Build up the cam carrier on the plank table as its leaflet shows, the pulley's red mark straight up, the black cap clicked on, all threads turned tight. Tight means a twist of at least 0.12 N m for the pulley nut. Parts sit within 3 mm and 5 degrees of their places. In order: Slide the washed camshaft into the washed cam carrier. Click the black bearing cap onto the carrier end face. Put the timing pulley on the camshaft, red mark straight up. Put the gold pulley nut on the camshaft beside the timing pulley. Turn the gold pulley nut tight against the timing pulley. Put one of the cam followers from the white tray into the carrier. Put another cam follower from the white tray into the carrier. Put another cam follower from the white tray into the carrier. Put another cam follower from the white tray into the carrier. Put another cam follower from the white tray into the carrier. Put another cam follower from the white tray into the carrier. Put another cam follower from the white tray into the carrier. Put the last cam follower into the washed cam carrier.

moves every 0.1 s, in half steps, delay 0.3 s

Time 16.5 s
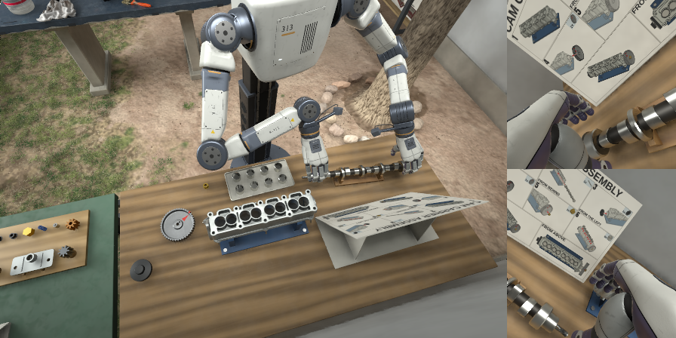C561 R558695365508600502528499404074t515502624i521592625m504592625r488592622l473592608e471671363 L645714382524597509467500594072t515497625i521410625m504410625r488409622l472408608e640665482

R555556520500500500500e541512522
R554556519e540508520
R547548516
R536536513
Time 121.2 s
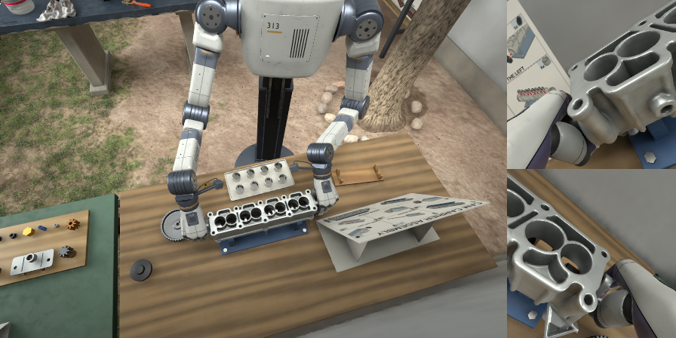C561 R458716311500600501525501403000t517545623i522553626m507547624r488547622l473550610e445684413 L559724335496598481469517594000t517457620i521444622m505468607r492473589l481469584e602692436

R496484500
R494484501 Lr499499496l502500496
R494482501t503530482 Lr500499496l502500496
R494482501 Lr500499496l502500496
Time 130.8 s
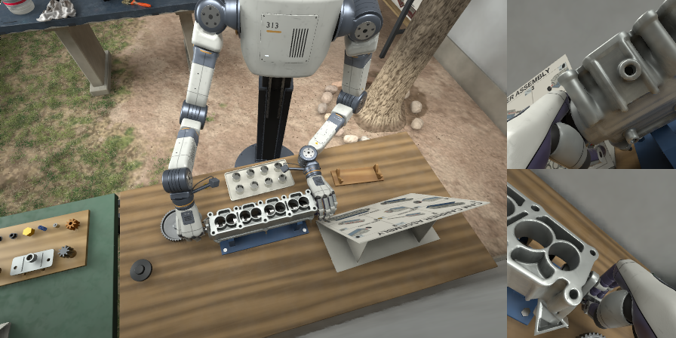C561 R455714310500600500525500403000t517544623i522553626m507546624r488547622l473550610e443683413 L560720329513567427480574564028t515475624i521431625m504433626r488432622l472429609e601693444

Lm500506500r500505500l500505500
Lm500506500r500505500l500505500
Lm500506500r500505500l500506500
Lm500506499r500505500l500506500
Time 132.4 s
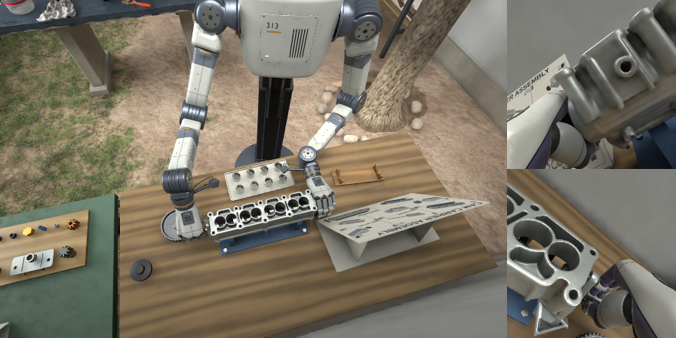C561 R455714310500600501525501403000t517544623i522553626m507546624r488547622l473550610e443683413 L560721329513567427480574564000t516459620i520442622m504455622r488445622l473443610e601693444

hold
Lt502477490i499511496m501504495r502512493l505509496
Lm501509492r502514493l506511495
Lm501509492r502513492l505511495
Lm500509492r502512491l504511494
Li500509498m500507493r501510491l503508494
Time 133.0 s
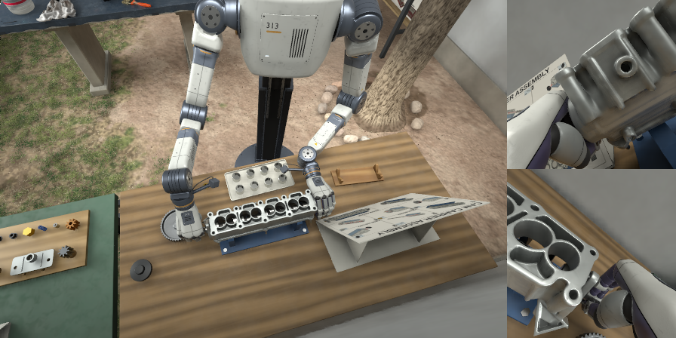C561 R455714310500600501525501403000t517544623i522553626m507546624r488547622l473550610e443683413 L560721329513567427480574564000t516460620i521441623m504457621r488449620l474447609e601693444

Lm500506493r501507492
Lm500505494r501504494l502503496
hold
hold
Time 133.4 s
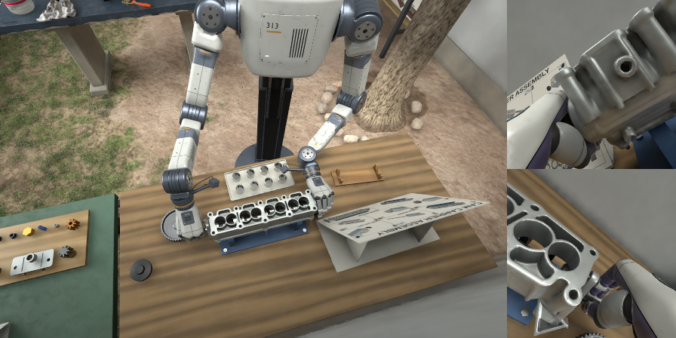C561 R455714310500600501525501403000t517544623i522553626m507546624r488547622l473550610e443683413 L560721329514566427480574564000t517460620i521442622m505463614r490467609l479462601e601693444

L501496506518502506500
L501498509532500511500
L500498512541500513500
Rt502530483 L499498514542500512500
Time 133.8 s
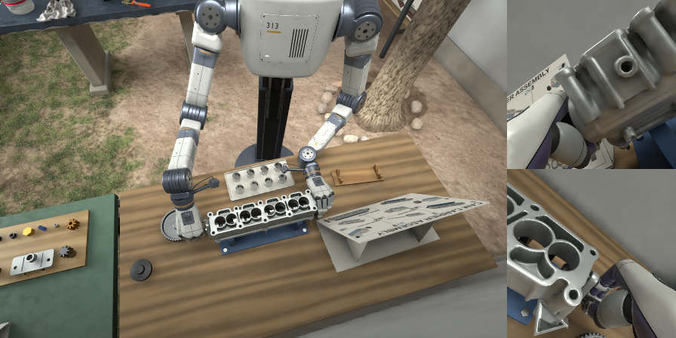C561 R455714310500600501525501403000t517544623i522553626m507546624r488547622l473550610e443683413 L560721329513566426480575564000t517460620i521441622m505465611r491470603l480465597e601693444

L499498514543502513500e509496480
L497496514543502513500e513496471
L497496514543502513500
L497494514545502512500
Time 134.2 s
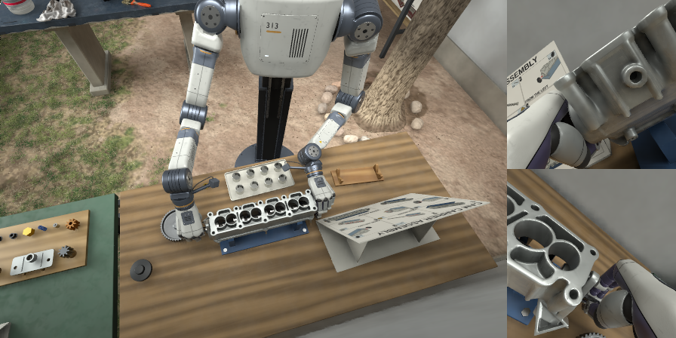C561 R455714310500600501525501403000t517545623i522553626m507546624r488547622l473550610e443683413 L560722331509582443475557578000t517460620i522441622m505465611r491470603l480466597e600693445

L498494515545502512500
L499494514544502511500
L498492515542502512500m501502495r500502495l502501496
L497492514542502512500
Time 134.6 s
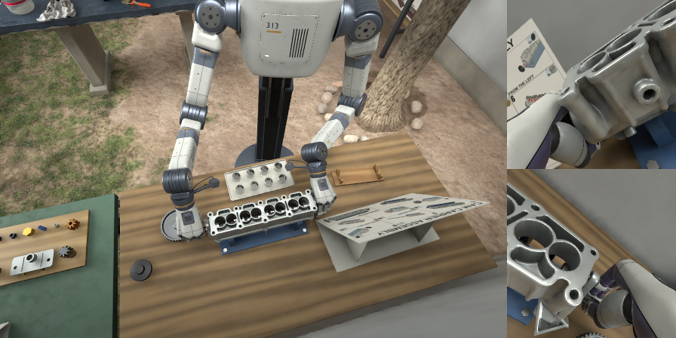C561 R455714310500600501525501403000t517545623i522553626m507546624r488547622l473550610e443683413 L559724334502594467472532590000t519457620i521442622m505467610r491470603l480466597e601692440

L497490514542504512500r500501495l503501496
L498490513543504513500m500501498r500501496l503501496
L498488513543502513500r500501496l503501496
L498488513542502512500i499510497m500500498r500500495l503501496e492488444
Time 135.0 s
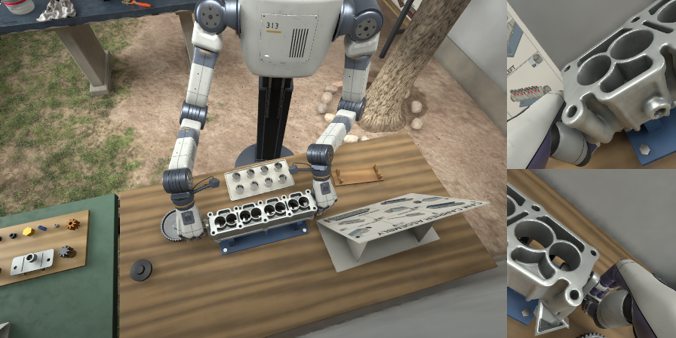C561 R455714310500600501525501403000t517545623i522553626m507546624r488547622l473550610e444683413 L558724337495600494470504595000t519456619i521442622m506468607r491472599l480467593e599692432

L497486511542502512500e509480438
L497486511540502511500e515478439
L500488507526502508500
L499490503512502504500
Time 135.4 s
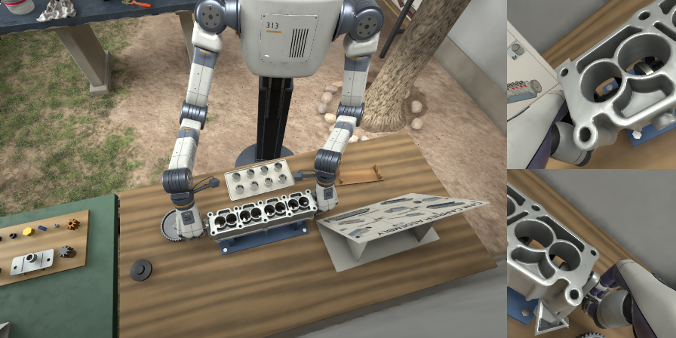C561 R455714310500600501525501403000t517545623i522553626m507546624r488547622l473550610e443683413 L557724340488597522471475592000t519456619i521442622m506467606r492473594l481468589e596691423

hold
R498490504t501530483
Rt503531482
Lt500490496i500505499m500501499r500500498l501500498
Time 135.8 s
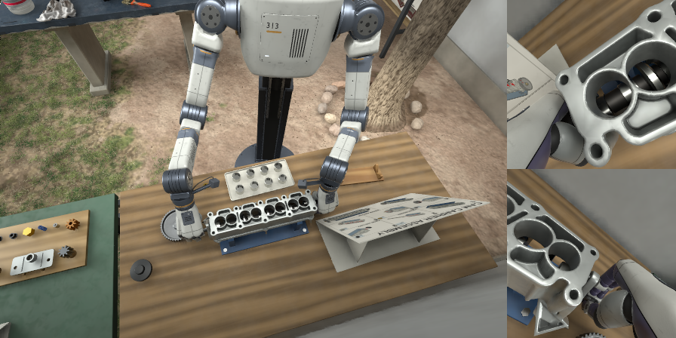C561 R455714310500600501525501403000t517545623i522553626m507546624r488547622l473550610e443683413 L557723342483590540473457586000t519455619i521442622m506467606r492473592l481468588e597688416

L499496503t500499500i500499500m500501500r500499500l500501500
Lt500502500i500498500m500498501r499498501l499498501
Lt500503500i500497500m500496501r499497503l499498502
Lt498512502i500490501m499479509r498484513l497484512
Lt496523504i500481502m499468514r497471522l496469519
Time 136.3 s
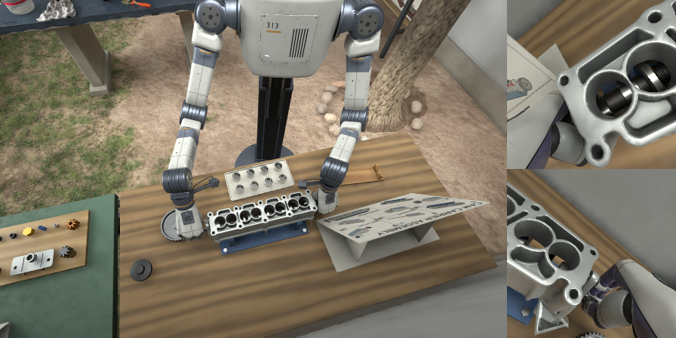C561 R455714310500600501525501403000t517545623i522553626m507546624r488547622l473550610e443683413 L557723342483590540473456586000t519456619i521440623m506467606r492473591l480469587e597688415

Lt495525504i500479502m499466514r498465523l497472516
Lt497514502i500491501m500480508r499478512l497479508
Li500503500m500490504r499485505l498486502
Lt500499500i500507500m500496502r499489503l498488501
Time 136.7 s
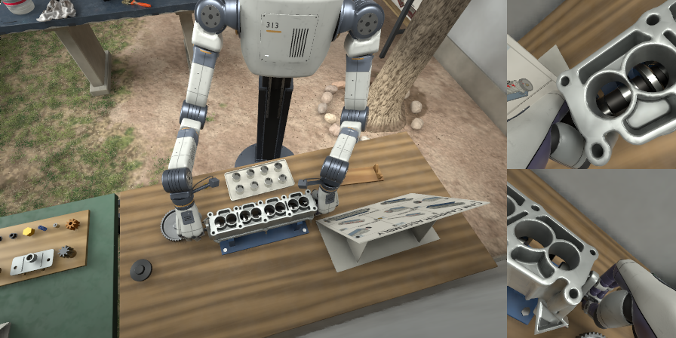C561 R455714311500600500525500403000t518545623i522553626m507546624r488547622l473550610e443683413 L557722342483590540474457586016t518469622i521428624m505447616r489456606l477453601e597688415

Lr499490503l498490501
Lr500494502l499494501
Lm500499500
Ll500499500
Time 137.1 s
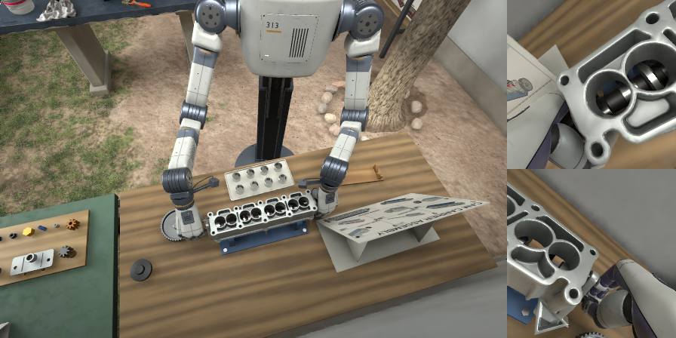C561 R455714311500600500525500403000t518545623i522553626m507546624r488547622l473550610e443683413 L557722342483590540474457586044t515483624i521422625m504426625r488429619l474428609e597688415

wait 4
L500500500489500497500
L500500496476500496500
L501500494465500493500
L502498492460498492500
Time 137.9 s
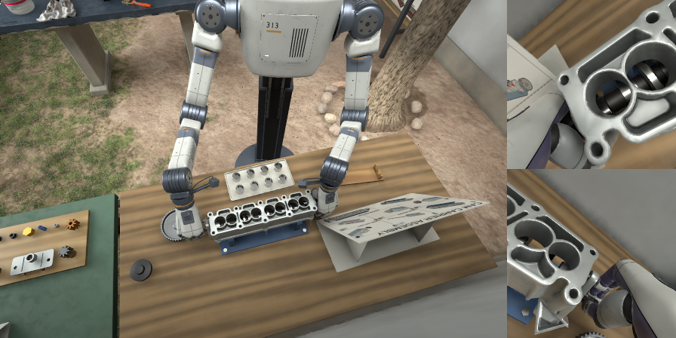C561 R455714311500600500525500403000t518545623i522553626m507546624r488547622l473550610e443683413 L557722342483590540474457586043t515482624i521424625m504424625r488424621l472422609e597688415

L502500492457498491500
L502500492457498491500
L505502492457498491500
L506502491460498492500
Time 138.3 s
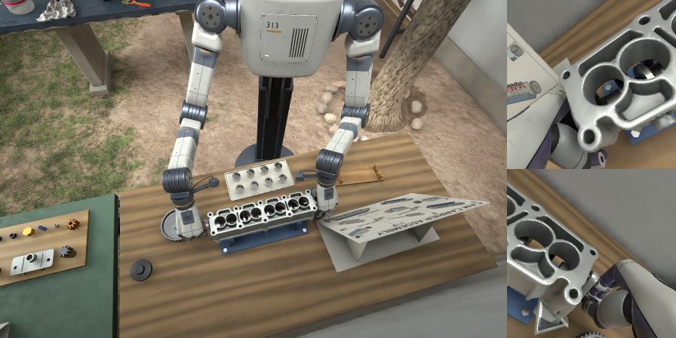C561 R455714311500600500525500403000t518545623i522553626m507546624r488547622l473550610e443683413 L557723340487597518472479593043t515482624i521424625m504424625r488424621l472422609e600689421

L505502492465500493500
L503500493474500495500
hold
hold
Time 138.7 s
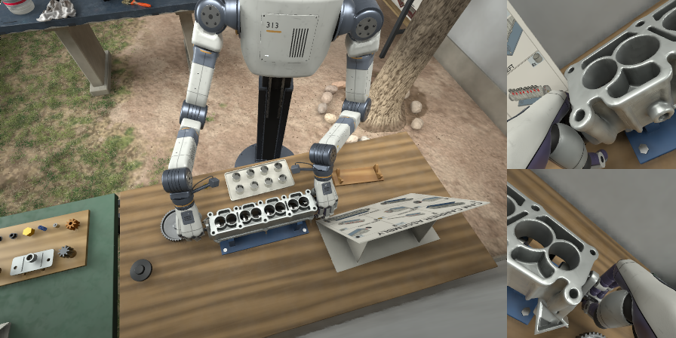C561 R455714311500600500525500403000t518545623i522553626m507546624r488547622l473550610e443683413 L558723336493599491470506595043t515482624i521424625m504424625r488424621l472422609e603691431

L501500502
hold
hold
Lt500495500i500505500m500504500r500505500l500504500
hold
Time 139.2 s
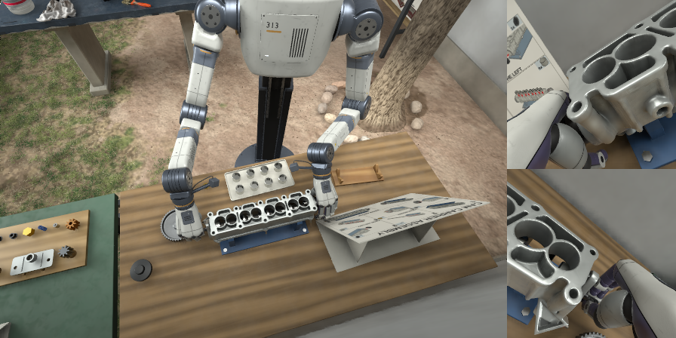C561 R455714311500600501525501403000t518545623i522553626m507546624r488547622l473550610e443683413 L558723335494598483470515594043t515482624i521424625m504424625r488424621l472422609e603691434

Li500505500m500504500r500505500l500504500
Lt500497500i500505500m500504500r500505500l500504500
Lt500497500i500505500m500504500r500504500l500504500
Lt500497500i500505500m500504500r500504500l500505500
Lt500497500i500505500m500504500r500504500l500505500
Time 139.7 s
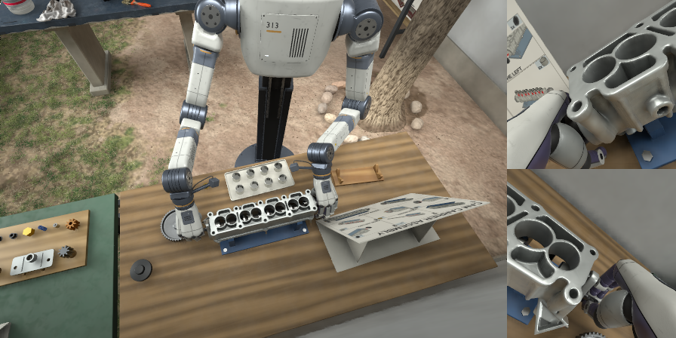C561 R455714311500600501525501403000t518545623i522553626m507546624r488547622l473550610e443683413 L558723335494598483470515594035t515478624i521429625m504428625r488428621l472426609e603691434

Lt500496500i500505500m500504500r500504500l500505500
Li500502500m500504500r500504500l500506500
Lt499496500i500499500m500504500r500504500l500506500
Lt499501500m500504500r500504500l500506500
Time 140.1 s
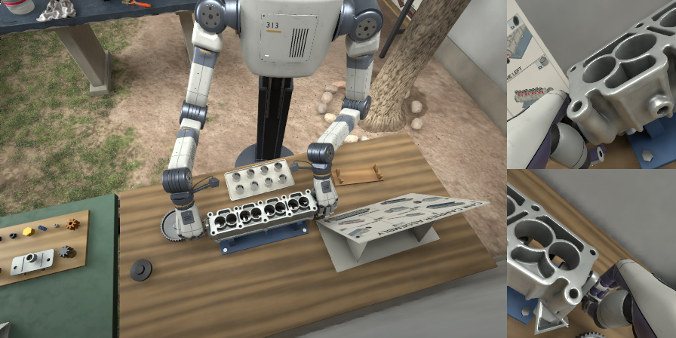C561 R455714311500600501525501403000t518545623i522553626m507546624r488547622l473550610e443683413 L558723335494598483470515594026t516475624i521435625m504433625r488434621l472431609e604691434

Lm500504500r500504500l501506500
Lt500502500m500504500r500504500l501506500
Lm500504500r500504500l500506500
Lm500504500r500505500
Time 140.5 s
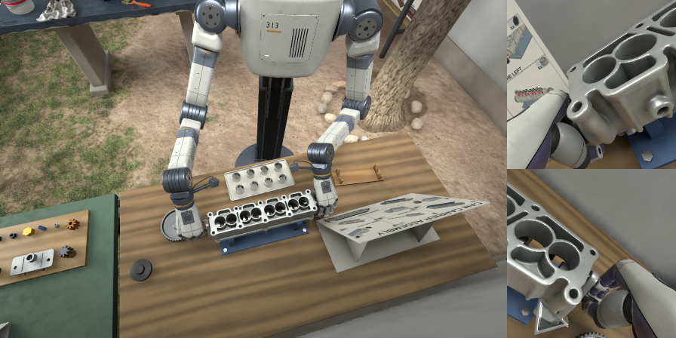C561 R455714311500600500525500403000t518545623i522553626m507546624r488547622l473550610e443683413 L558723335494598483470515594020t515472624i521435625m504438625r488439621l472439610e603691434

Lm500504500r500505500l500503500
Lm499504500r500505500
Lm499504500
Lt500497500i500501500m500499500r500498500l500497500
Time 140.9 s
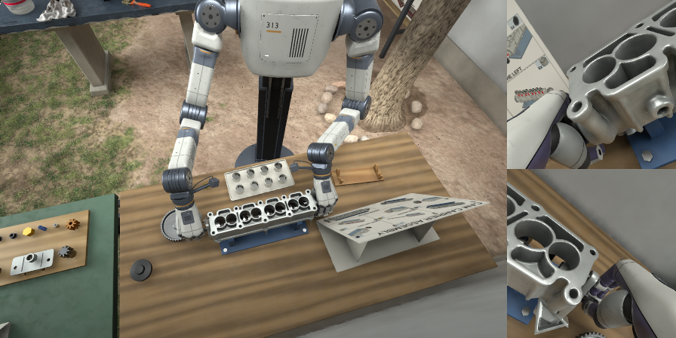C561 R455714311500600501525501403000t518545623i522553626m507546624r488547622l473550610e443683413 L558723335494598483470515594020t515474624i521435625m505443625r488444621l472446610e603691434

Lt501484496i499508498m501502498l500496500
Lt503471490i499515495m501505497
Lt503470488i499516494m500507497
Li500514495
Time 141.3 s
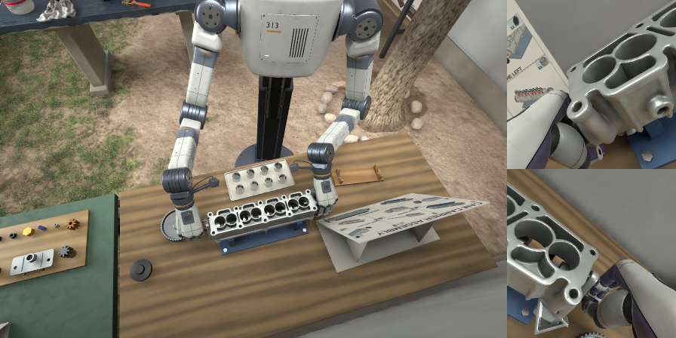C561 R455714311500600501525501403000t518545623i522553626m507546624r488547622l473550610e443683413 L558723335494598483470515594017t515473624i521435625m504447625r488448621l472447610e603691434

Lt499481491i500513495m500503498
Lt499482492
hold
Li499511496
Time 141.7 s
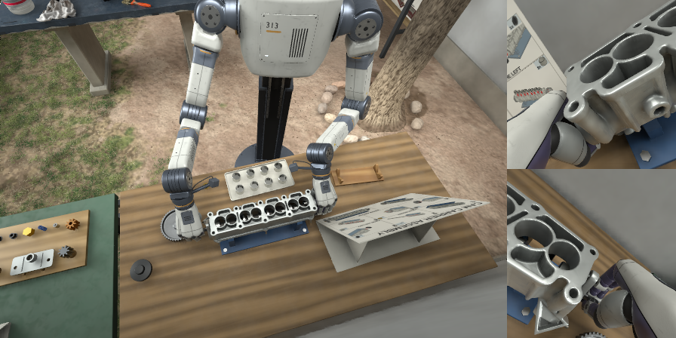C561 R455714311500600501525501403000t518545623i522553626m507546624r488547622l473550610e443683413 L558724335495598483470515594000t518457619i521443622m504453622r488445622l472443610e603691434

Lm500504496r501509495l503505497
Lm501512491r502514493l506511495
Lm501512491r502513492l505511495
Lm501510491r502512491l505511494
Lm500506493r501512490l504510493
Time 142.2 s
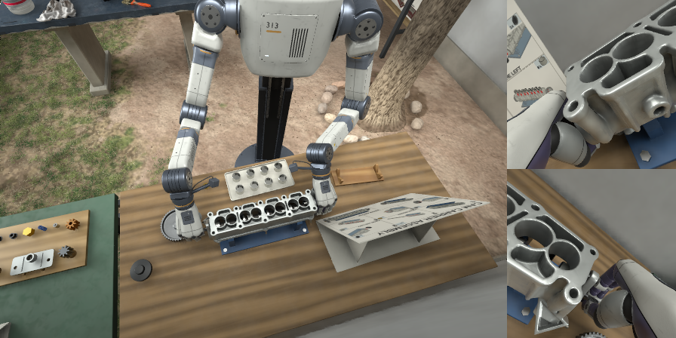C561 R455714311500600501525501403000t518545623i522553626m507546624r488547622l473550610e443683413 L558724335495598483470515594000t518457620i521444622m504456619r488450619l474446608e603691434

Lm500507492r501510491l504509494
Lm499508490r501506493l503506494
Lm499509489r501503494
hold
